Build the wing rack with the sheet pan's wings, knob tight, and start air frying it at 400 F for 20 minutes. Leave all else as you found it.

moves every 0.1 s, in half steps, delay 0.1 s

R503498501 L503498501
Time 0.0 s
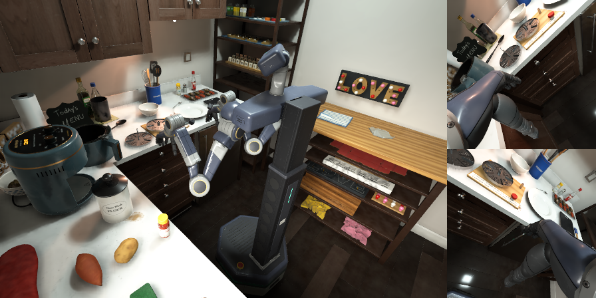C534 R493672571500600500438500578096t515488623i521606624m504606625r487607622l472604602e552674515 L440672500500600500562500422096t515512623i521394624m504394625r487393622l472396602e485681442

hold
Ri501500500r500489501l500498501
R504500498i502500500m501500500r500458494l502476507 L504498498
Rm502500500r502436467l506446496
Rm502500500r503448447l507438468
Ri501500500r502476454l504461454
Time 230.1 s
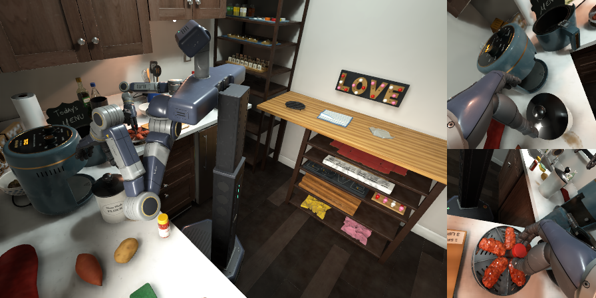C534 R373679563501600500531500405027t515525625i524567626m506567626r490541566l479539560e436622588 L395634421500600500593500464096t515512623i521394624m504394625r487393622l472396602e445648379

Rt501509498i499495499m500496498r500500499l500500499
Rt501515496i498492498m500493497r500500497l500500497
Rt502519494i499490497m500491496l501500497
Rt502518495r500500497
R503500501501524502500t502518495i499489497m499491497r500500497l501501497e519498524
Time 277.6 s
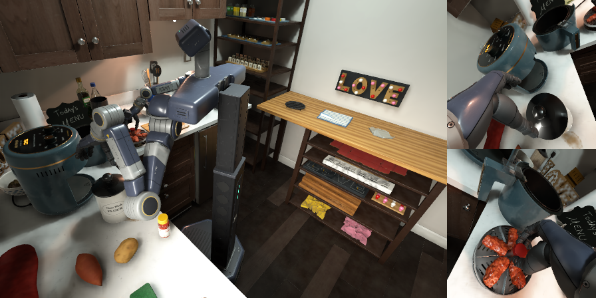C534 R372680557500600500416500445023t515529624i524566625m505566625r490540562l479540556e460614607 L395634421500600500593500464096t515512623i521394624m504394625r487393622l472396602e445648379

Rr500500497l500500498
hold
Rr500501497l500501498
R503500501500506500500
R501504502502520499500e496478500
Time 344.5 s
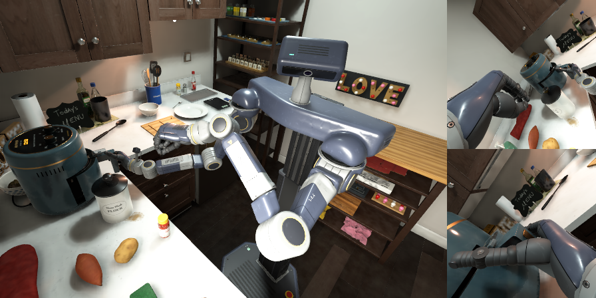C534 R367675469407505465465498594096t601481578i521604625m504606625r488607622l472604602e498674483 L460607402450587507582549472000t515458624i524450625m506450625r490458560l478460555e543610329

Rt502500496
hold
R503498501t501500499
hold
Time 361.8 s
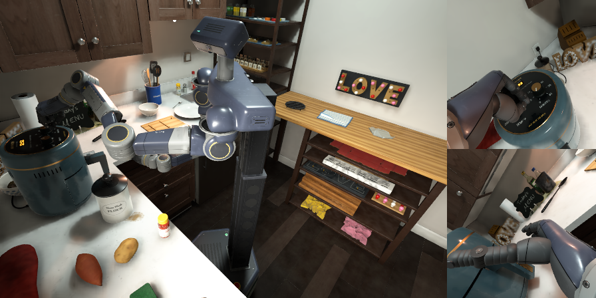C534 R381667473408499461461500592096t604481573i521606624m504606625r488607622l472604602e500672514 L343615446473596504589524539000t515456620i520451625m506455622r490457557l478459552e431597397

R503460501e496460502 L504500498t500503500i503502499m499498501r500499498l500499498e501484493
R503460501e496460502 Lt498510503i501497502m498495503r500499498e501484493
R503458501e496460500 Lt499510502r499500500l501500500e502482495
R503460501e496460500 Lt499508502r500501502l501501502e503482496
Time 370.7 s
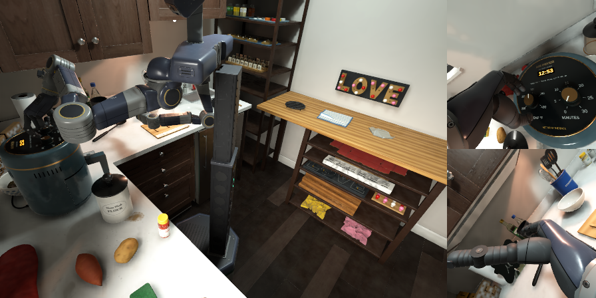C534 R362645555400499497497500600096t604481573i521606624m504606625r488607622l472604602e487652549 L345614433500600500552500585048t515484625i524422625m507422625r490460566l479461560e403582395

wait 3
L502500504
L501500506
hold
hold
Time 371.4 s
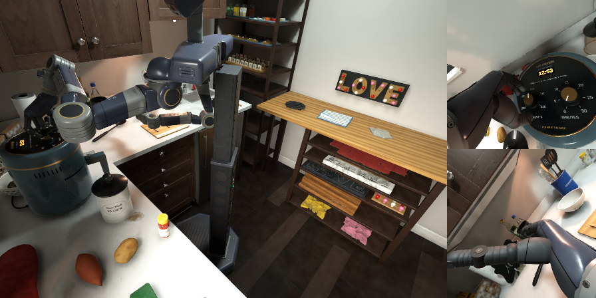C534 R362645555400499497497500600096t604481573i521606624m504606625r488607622l472604602e487652549 L345614434500600500552500585048t515484625i524422625m507422625r490460566l479461560e403582395

hold
L499492498500490500500e495474503
L494486494500480500500e490458507
L492494493501478502500e490470510
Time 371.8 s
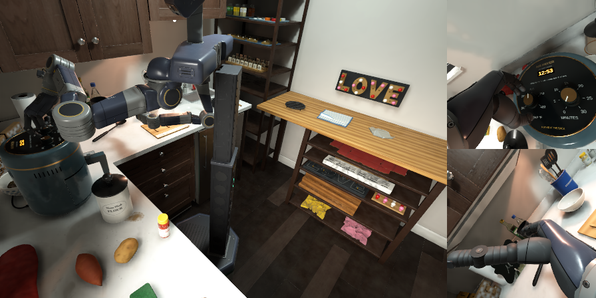C534 R362645554400499497497500600096t604481573i521606624m504606625r488607622l472604602e487652549 L344613433500600500547500588048t515484625i524422625m507422625r490460566l479461560e402577396

L494506494501480502500e491484509
L498506496500488500500e496490505
hold
hold
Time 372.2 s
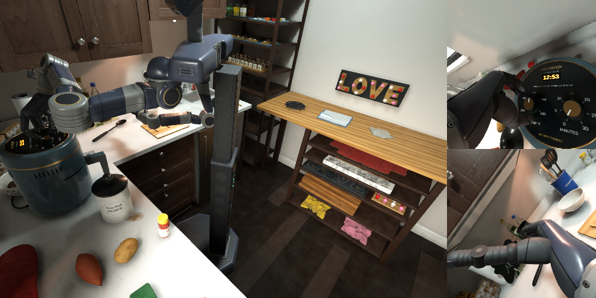C534 R362645555400499497497500600096t604481573i521606624m504606625r488607622l472604602e487652549 L343614432500600501537499593048t515484625i524422625m507422625r490460566l479461560e401575397

hold
L505518502e500500500
L505536502e502494499
L504540500e504486498
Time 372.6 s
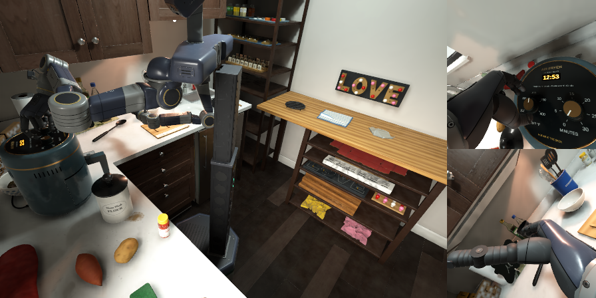C534 R362645555400499497497500600096t604481573i521606624m504606625r488607622l472604602e487651549 L343616432500600500537500593048t515484625i524422625m507422625r490460566l479461560e402574396

L503534501e504482498
L503518501498500501500
hold
L504498503500500500500
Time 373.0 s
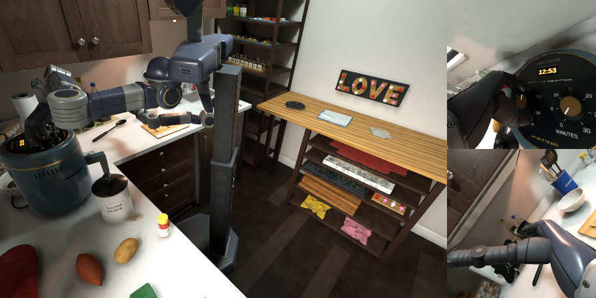C534 R362645555400499497497500600096t604481573i521606624m504606625r488607622l472604602e487651549 L343623432500600500537500593048t515484625i524422625m507422625r490460566l479461560e402572396

L504498503
Lt500496500i500504500m500504500
Lt500495500i500505500m500505500
Lt500495500i500505500m500505500
Lt500495500i500505500m500505500
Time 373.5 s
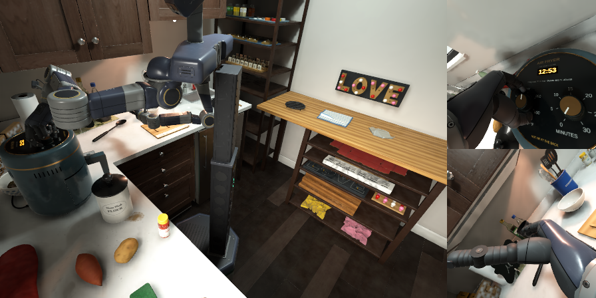C534 R362645555400499497497500600096t604481573i521606624m504606625r488607622l472604602e487651549 L343623432500600500537500593040t515481625i524425625m507426625r490460566l479461560e402572396

Lt500495500i500505500m500505500
Lt500495500i500505500m500505500
Lt500500499i500505500m499500500
Lt500495499i499502500m499502499
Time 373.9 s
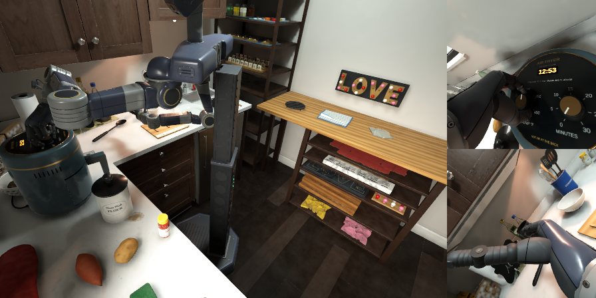C534 R362645555400499497497500600096t604481573i521606624m504606625r488607622l472604602e487651549 L343623432500600500537500593033t515478625i524431626m506429626r490460566l479461560e402572396

Lt501487497i499505499m499506498r500500498l500500498
Lt501480495i498508498m500509497r500500497l501500497
Lt501484496i499507498m500507498
Lm500507498r500500497l501499497
Li499508498m500508498r500500497
Ll500500498
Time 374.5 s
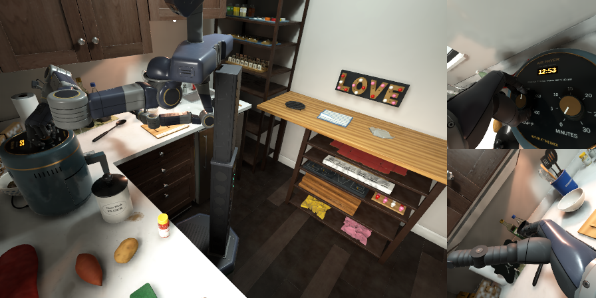C534 R362645555400499497497500600096t604481573i521606624m504606625r488607622l472604602e487651549 L343623432500600500537500593030t515476624i524431625m506430625r490460562l479460556e402572396

Lt501484496r500500497l500500498
Ll500500498
Lt501483496r500499497l500499498
Li499509498m500508497l500499498
L504498503500504500500m500509497r500499498l500499498
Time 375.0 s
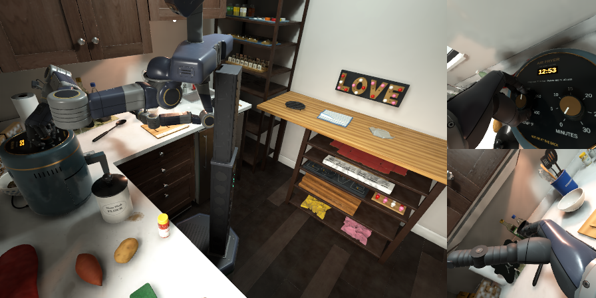C534 R362645555400499497497500600096t604481573i521606624m504606625r488607622l472604602e487651549 L343623432500600500537500593030t515476624i524431625m506431625r490459558l478460553e402572396

L504498503500522500500t501482496r500499498e515474490
L503498501500544500500l500499499e534464475
L503498501500560500500t501481495r500499499
L504498503500570500500
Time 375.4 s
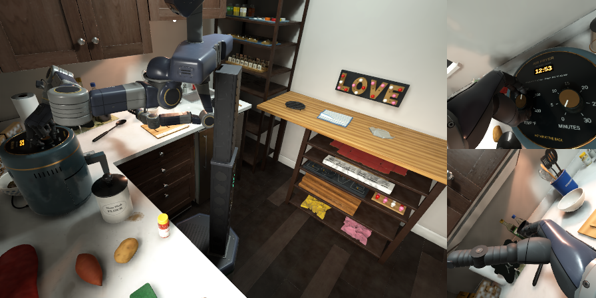C534 R362645555400499497497500600096t604481573i521606624m504606625r488607622l472604602e487652549 L343623432500600500557500582030t515476624i524431625m506431625r490458556l478458551e409568391

L503498501501576502500t501479494i498510497m500510496r500499499
L503498501501580502500
L504498503500584500500m500510497
L504498503500586500500e565530470
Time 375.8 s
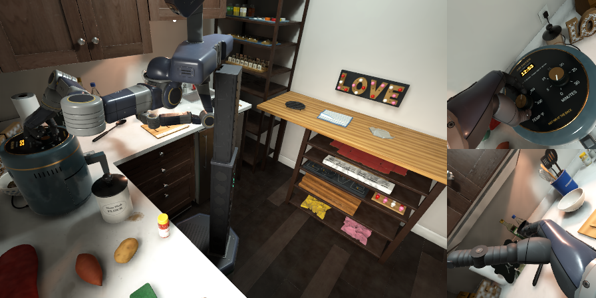C534 R362645554400499497497500600096t604481573i521606624m504606625r488607622l472604602e487652549 L343623432500600500593500536030t515476624i523431625m506431625r490457556l478458551e423572382

L504498503501586502500
L503498501503584501500
L501498502500584500500e515532494
Re498500501 L502498504498582501500
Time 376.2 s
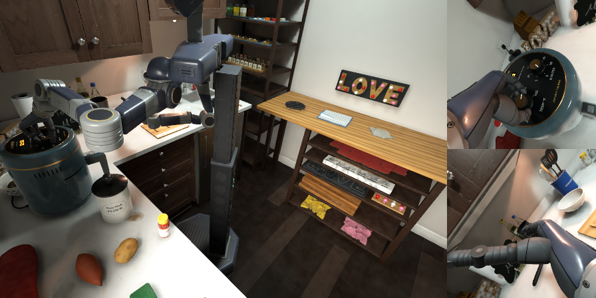C534 R362645554400499497497500600096t604481573i521606624m504606625r488607622l472604602e487653549 L343623432501600501596500472030t515476624i523431625m506431625r490457556l478458551e432579379

L502498504501578502500
L501498502501574502500
L504498503500566500500
L502498504500558500500
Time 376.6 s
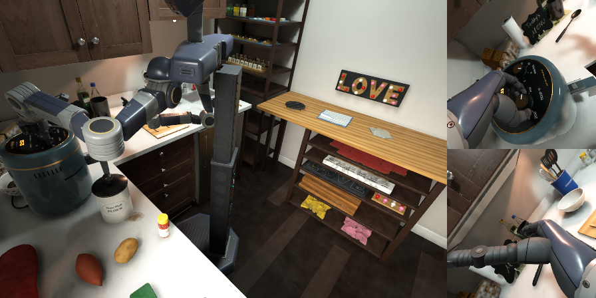C534 R362645554400499497497500600096t604481573i521606624m504606625r488607622l472604602e487651549 L343623432500600501565501424030t516476624i523431625m506431625r490457556l478458551e427586381

L502498504500536500500
Lt497479494m500508497
L506498503498502501500
hold
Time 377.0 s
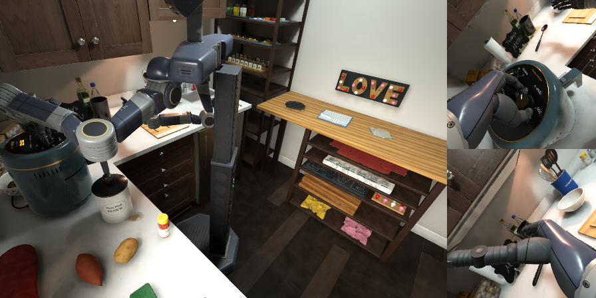C534 R362645554400499497497500600096t604481573i521606624m504606625r488607622l472604602e487651549 L343623432500600501548501412030t519476624i523431625m506432625r490457556l478458551e424588382

Lt495479494i500510498
Lt496483496i500508499m500507498
Lt498494499i500503499m500503499
Lt500501500i499499500m500499500
Lt500502500i499498500m500498500
Lt500503500i500496500m500497500
Lt500503500i500496500m500496500
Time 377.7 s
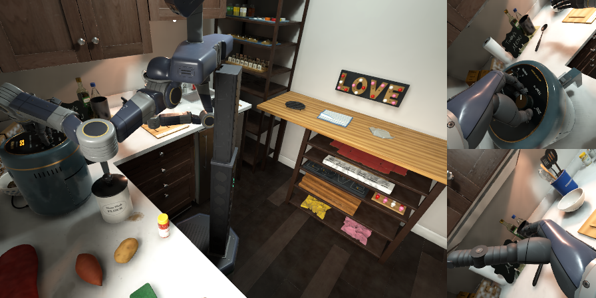C534 R362645555400499497497500600096t604481573i521606624m504606625r488607622l472604602e487651549 L343622432500600500548501412034t518479625i523430625m505430625r490457556l478458551e424588382

Lt499507500i500493500m500492500r500502503l500500502
Lt498505500i500495500m501493500r500502506l501502505
Li501496500r500501505l500502503
Lt498501500r500501503l501502505
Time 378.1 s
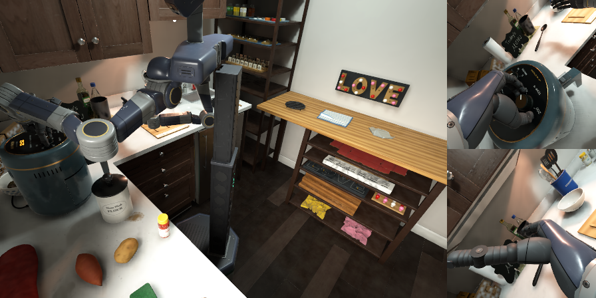C534 R362645555400499497497500600096t604481573i521606624m504606625r488607622l472604602e487651549 L343623432500600500547500412047t517484625i523423625m506423625r490459560l478459554e424588382

Lr500500502l500500503
Lr500500502
L501496502r500500502l500500502
L501482502r500500502l501501502
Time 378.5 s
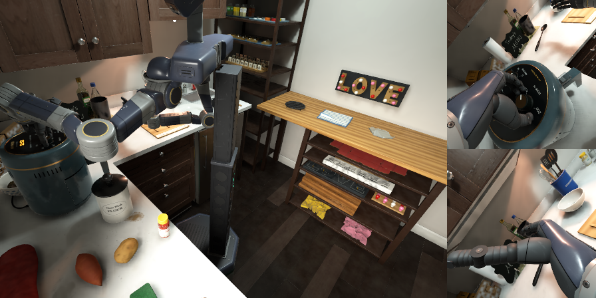C534 R362645555400499497497500600096t604481573i521606624m504606625r488607622l472604602e487651549 L343623432500600500547500412048t515485625i524422625m506422625r490459563l478460558e424588382

L504466503500498500500r500500502e493476499
L504458503500484500500r500500502
L502458504500466500500r500500502
L499468507500452500500
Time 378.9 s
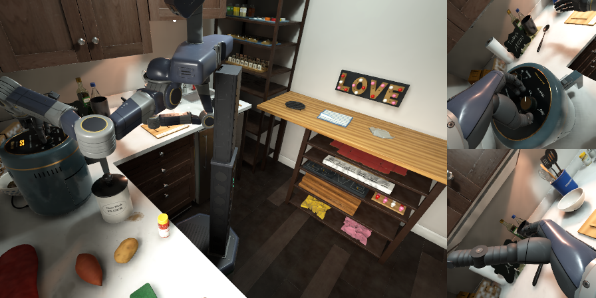C534 R362645555400499497497500600096t604481573i521606624m504606625r488607622l472604602e487652549 L343616432500600500555500417048t515485625i524422625m506422625r490460565l479461559e425582381

L496480514498444501500e519462490
L493490517498440501500e515454494
L491496518500438500500
L491500518502438499500
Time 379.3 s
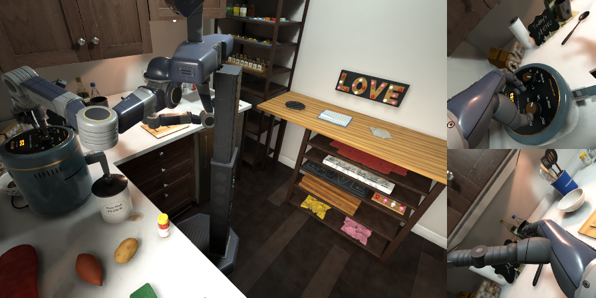C534 R362645554400499497497500600096t604481573i521606624m504606625r488607622l472604602e487652549 L341612434500600499585500447048t515485625i524422625m506422625r490460566l479461559e428573380

L491498518500438500500
L493498517500438500500
L493498517500438500500
L492498515500438500500e451484526
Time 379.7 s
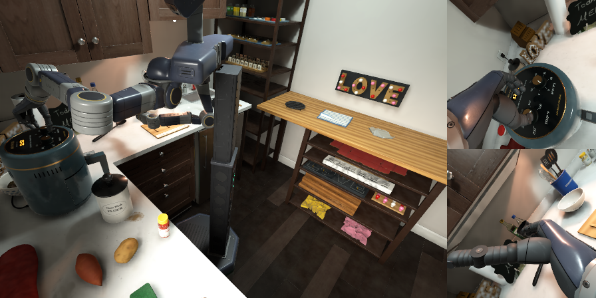C534 R362645555400499497497500600096t604481573i521606624m504606625r488607622l472604602e487652549 L339612438501600500600499492048t515485625i524422625m506422625r490460566l479461559e423563384

L492498515501438502500e443506528
L492500515501438502500e438512533
L494500514500438500500e434510542
L493498517499438498500e433502549
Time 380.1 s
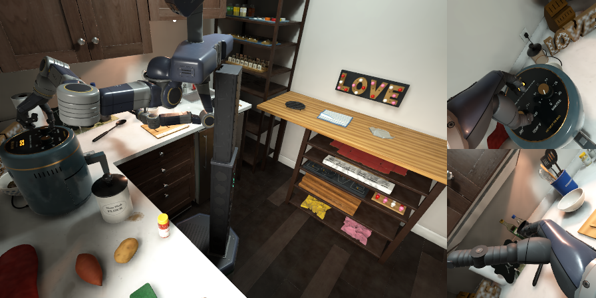C534 R362645555400499497497500600096t604481573i521606624m504606625r488607622l472604602e487651549 L336612441500600500592500538048t515485625i524422625m506422625r490460566l479461559e410565391

L493498517500438500500e438494553
L493498517498440501500e441492556
L495498516500440500500e447492558
L493498517500438500500e451484562
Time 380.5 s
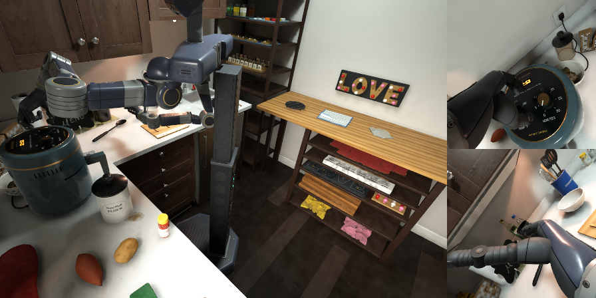C534 R362645555400499497497500600096t604481573i521606624m504606625r488607622l472604602e487651549 L334612444500600500565500576048t515485625i524422625m506422625r490460566l479461559e397564403

L492498515499438498500e457470568
L491498518499440498500e464458573
L490498519500440500500e470460575
L490498519499444503500e471478570
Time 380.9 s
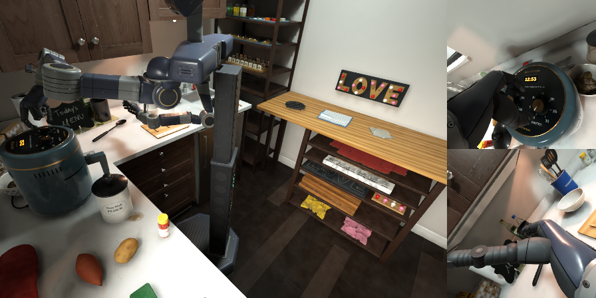C534 R362645555400499497497500600096t604481573i521606624m504606625r488607622l472604602e487652549 L332612447501600500523500597048t515485625i524422625m506422625r490460566l479461559e390556418

L491500518498450501500e476492562
L495506512500462500500e481500549
L498506508500476500500e490500532
L502504504500488500500
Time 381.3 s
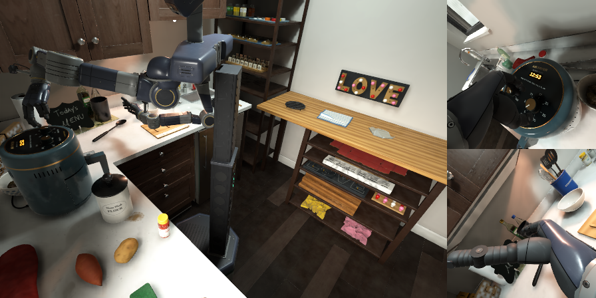C534 R362645555400499497497500600096t604481573i521606624m504606625r488607622l472604602e487651548 L330613451500600500488500599048t515485625i524422625m506422625r490460566l479461559e386554429

hold
hold
hold
hold
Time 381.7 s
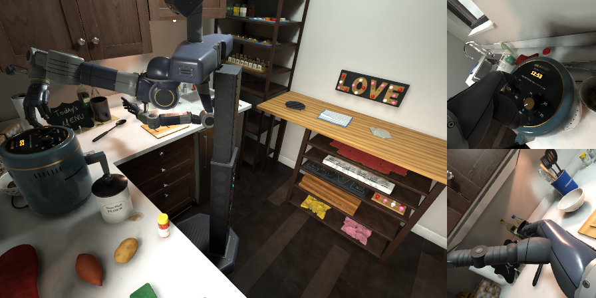C534 R362645555400499497497500600096t604481573i521606624m504606625r488607622l472604602e487651548 L330613451500600500485500599048t515485625i524422625m506422625r490460566l479461559e385555429

L504518498
L504536498
L504540498
L503534501
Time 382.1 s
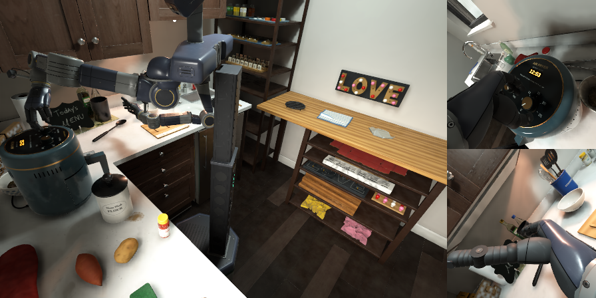C534 R362645555400499497497500600096t604481573i521606624m504606625r488607622l472604602e487651548 L330619450500600500485500599048t515485625i524422625m506422625r490460566l479461559e385558429

L503520501
hold
hold
hold
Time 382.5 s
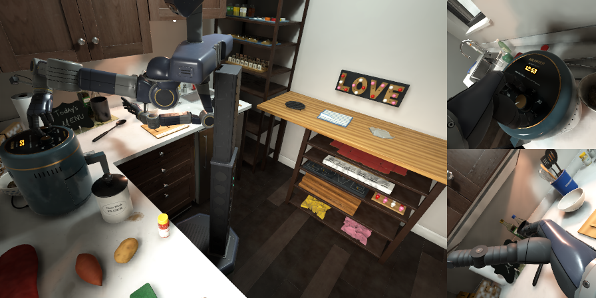C534 R362645555400499497497500600096t604481573i521606624m504606625r488607622l472604602e487651548 L330623450500600500485500599048t515485625i524422625m506422625r490460566l479461559e384560428

Lt500494500i500505500m500505500
hold
Li500505500m500505500
Lt500495500i500505500m500505500
Lt500495500i500505500m500505500
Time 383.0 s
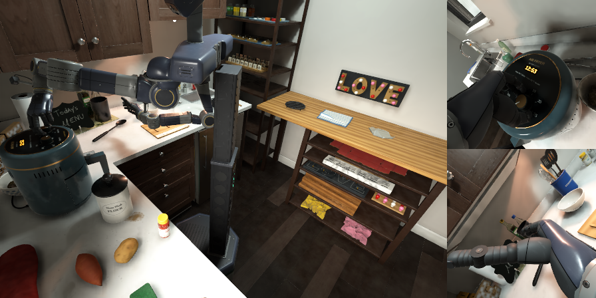C534 R362645555400499497497500600096t604481573i521606624m504606625r488607622l472604602e487651548 L330623450500600500485500599038t515480625i524427625m506427625r490460566l479461559e384560428

Lt500495500i500505500m500505500
Lt500499500i500501500m500501500
Lt500492498i499503499m500503499r500500499
Lt501484495i499507498m500507497r500500497l500500498
Lt501478494i499510498m499509497
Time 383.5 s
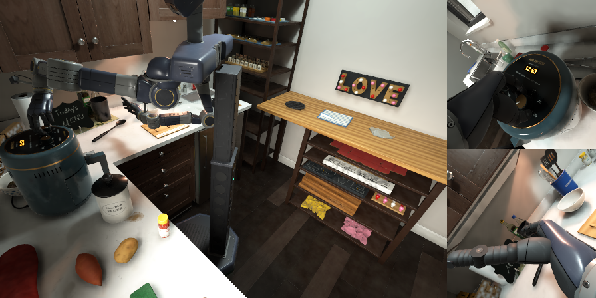C534 R362645555400499497497500600096t604481573i521606624m504606625r488607622l472604602e487651548 L330623450500600500485500599031t515477624i524430625m506430625r490460565l479461559e384560428

Lr500500497l501500497
L504498500i499510498m500510497r500500497l501499497
hold
Lr499500497l500500498
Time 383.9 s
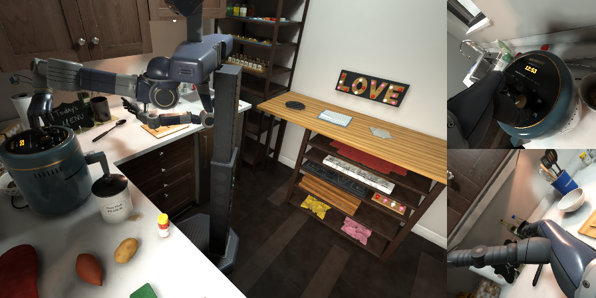C534 R362645555400499497497500600096t604481573i521606624m504606625r488607622l472604602e487651548 L330623450500600500485501599030t516476624i524431625m506431625r491460561l479460555e384560428

Lr499500497l500500498
hold
Lr500499497l500499498
hold
L504500500500512500500e504490495
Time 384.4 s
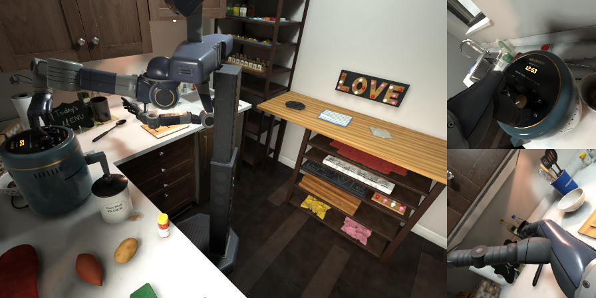C534 R362645555400499497497500600096t604481573i521606624m504606625r488607622l472604602e487651548 L330623450500600500485501599030t516476624i524431625m507431625r490459557l479460552e384560428

L504500500500532500500r500499499l500499499
L503498501501550502500
L503498501503558501500
L503500501502562499500r500499499l500499499
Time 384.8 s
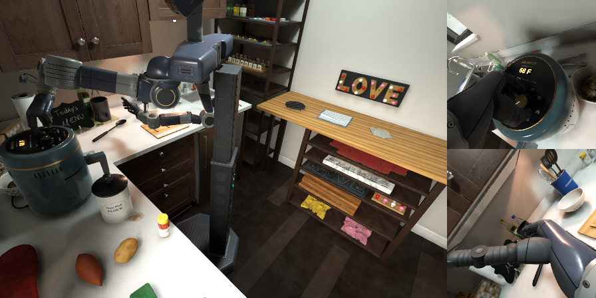C534 R362645555400499497497500600096t604481573i521606624m504606625r488607622l472604602e487651548 L330623450500600500519500598030t517476624i524431625m506431625r490458557l478459552e388556422

L503500501500568500500e527514440
L503500501500572500500e529538430
L503500501500576500500e536544427
L503500501501580502500e541550428
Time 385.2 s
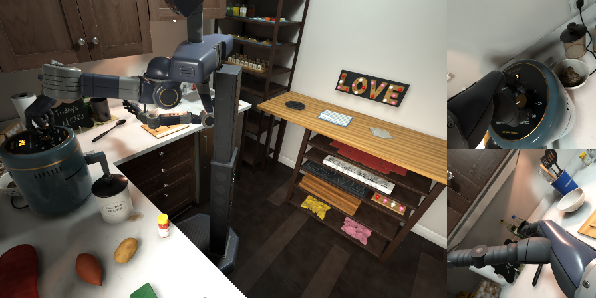C534 R362645555400499497497500600096t604481573i521606624m504606625r488607622l472604602e487651549 L330623450500600500567500574030t517476624i524431625m506431625r490458556l478458551e394561407

L503500501501582502500t498480494r499499500
L503500501500584500500
L504500503500586500500
L504500503502586499500e551522455
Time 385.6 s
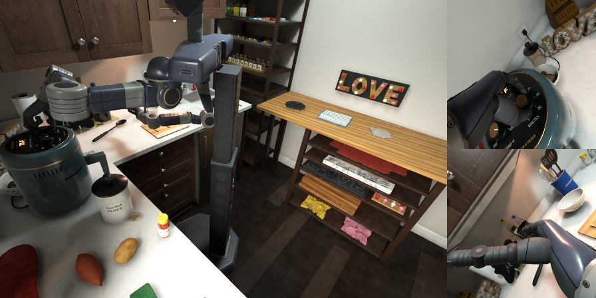C534 R362645555400499497497500600096t604481573i521606624m504606625r488607622l472604602e487651549 L330623450500600499598500519030t517476624i524431625m506431625r490457556l478458551e406568393

L504500503502584499500
L504500503500582500500t497480495
L504500503500582500500
L504500503500582500500
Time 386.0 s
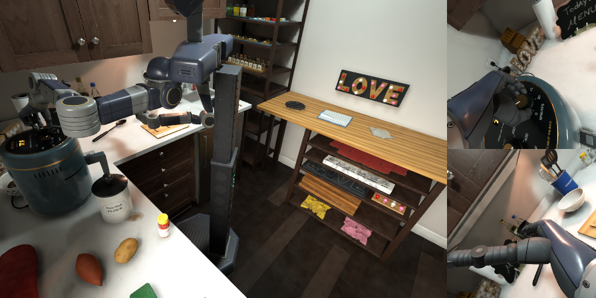C534 R362645554400499497497500600096t604481573i521606624m504606625r488607622l472604602e487651549 L330623450500600500590500457030t516476624i524431625m506431625r489457556l478458551e413576388

L503500501500582500500e489542508
L503500501500584500500
L504500503501584502500
L504500503501580502500
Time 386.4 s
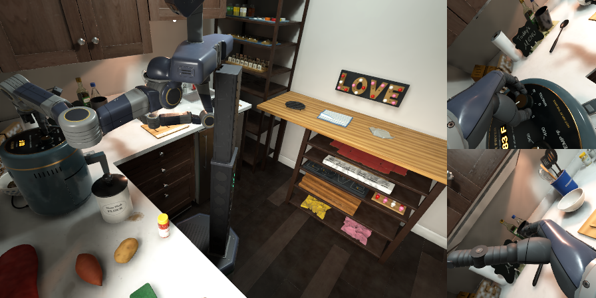C534 R362645555400499497497500600096t604481573i521606624m504606625r488607622l472604602e487651549 L330623450500600501548501413030t516476625i524431625m506431625r489457556l478458551e408585392

L504500503498576501500e451502544
L504500503498572501500
L504500503498568501500e448480552
L504500503498564501500
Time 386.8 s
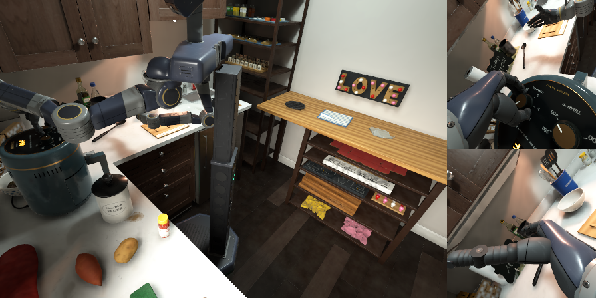C534 R362645555400499497497500600096t604481573i521606624m504606625r488607622l472604602e487651548 L330623450500600501496501400030t516476625i524431625m506431625r489457556l478458551e397583402

L504498503498558501500
L504498503500546500500e464482551
L504498503500524500500
L504498503498508501500
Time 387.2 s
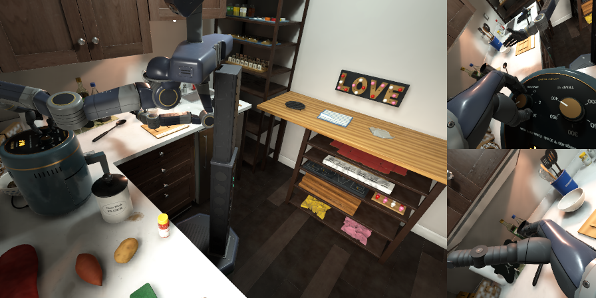C534 R362645555400499497497500600096t604481573i521606624m504606625r488607622l472604602e487651548 L330623450501600501464502407030t516476625i524431625m506431625r489457556l478458551e390580411

hold
hold
L504500503498492501500
L504498503500486500500
